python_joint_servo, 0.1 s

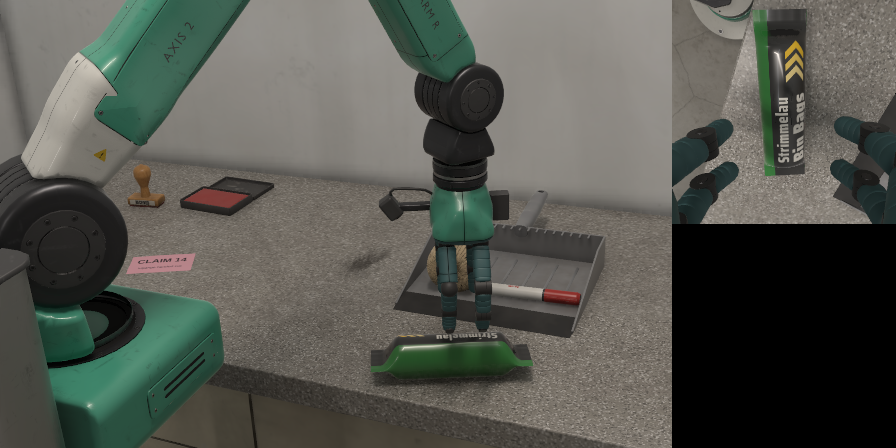R joints 38 37 115 0 28 -61, 404 -271 100, 0 0 -100, 92 39 0, 74, tips 19 -45 147, 18 45 147, -18 44 147, -18 -45 147. Torso joints 929. Camera -531 -587 637, 82 41 -40, 42 -90 -7
arm.servo_j([0.668, 0.640, 2.011, 0.001, 0.488, -1.069])
arm.gripper.move(0.074)
arm.move_thumb(0.019, -0.045, 0.147)
arm.move_index(0.018, 0.045, 0.147)
arm.move_middle(-0.018, 0.044, 0.147)
arm.move_ring(-0.018, -0.045, 0.147)
torso.move(0.929)

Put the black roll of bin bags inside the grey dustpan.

arm.servo_j([0.670, 0.700, 2.011, 0.001, 0.428, -1.070])
arm.move_index(0.018, 0.046, 0.147)
arm.move_middle(-0.018, 0.045, 0.147)
